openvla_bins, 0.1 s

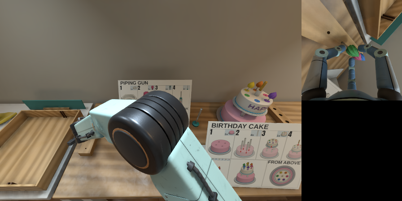R -333 144 677, -36 15 92, -23 -97 6, 37, tips 0 -26 147, 23 13 147, -23 13 146. Base. Head -6 42. Camera 1447, 0 -74 -67

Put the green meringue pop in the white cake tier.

128 128 128 128 128 128 51 128 130 128 126 127 128 130 127 128 128 128 128 128 128
